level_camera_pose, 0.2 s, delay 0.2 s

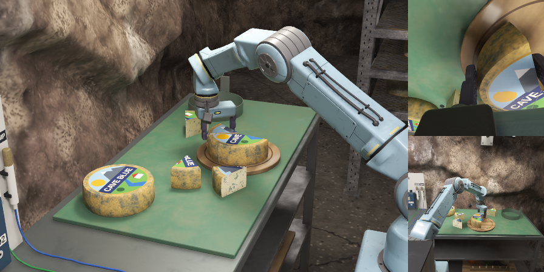R 1 661 1506, 0 100 -1, 97 0 25, 67. Camera 733, 0 40 91, 100 1 0
R500665626500600499597500525067

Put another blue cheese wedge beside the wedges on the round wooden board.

R501666626500600499597500525072
